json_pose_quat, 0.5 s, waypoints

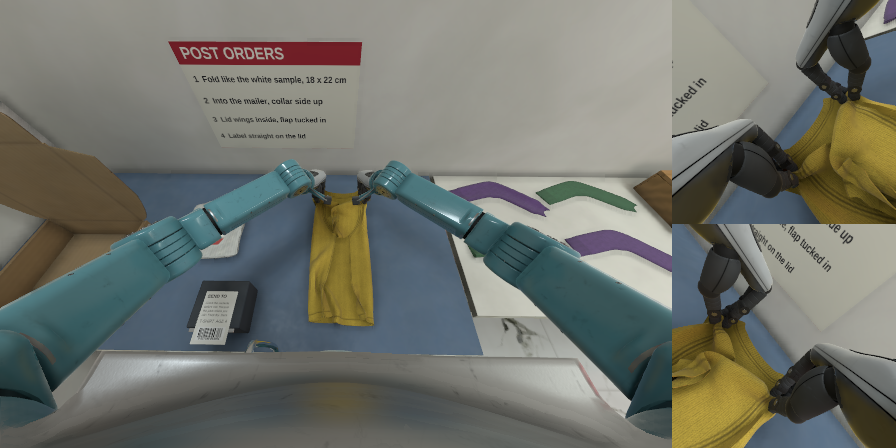R 598 -82 61, 6 1 -100, 97 25 6, 0, tips 15 34 125, 22 47 125, 4 49 126. L 598 62 61, 6 -1 -100, -96 26 -6, 0, tips 14 -36 125, 22 -50 125, 2 -47 124. Base. Camera 118 1 619, 56 1 -83, 1 -100 0
{"right": {"position": [0.598, -0.082, 0.061], "rotation": [0.022, 0.612, 0.790, 0.024], "gripper": 0.000, "thumb": [0.015, 0.034, 0.125], "index": [0.022, 0.047, 0.125], "middle": [0.004, 0.049, 0.126]}, "left": {"position": [0.598, 0.062, 0.061], "rotation": [0.020, -0.608, 0.793, -0.025], "gripper": 0.000, "thumb": [0.014, -0.036, 0.125], "index": [0.022, -0.050, 0.125], "middle": [0.002, -0.047, 0.124]}, "base": [0.000, 0.000, 0.000]}

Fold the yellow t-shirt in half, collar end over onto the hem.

{"right": {"position": [0.565, -0.082, 0.108], "rotation": [0.054, 0.610, 0.788, 0.064], "thumb": [0.020, 0.073, 0.106], "index": [0.018, 0.025, 0.111], "middle": [0.005, 0.035, 0.118]}, "left": {"position": [0.565, 0.063, 0.110], "rotation": [0.052, -0.607, 0.790, -0.067], "thumb": [0.020, -0.074, 0.106], "index": [0.018, -0.024, 0.111], "middle": [0.006, -0.037, 0.118]}}
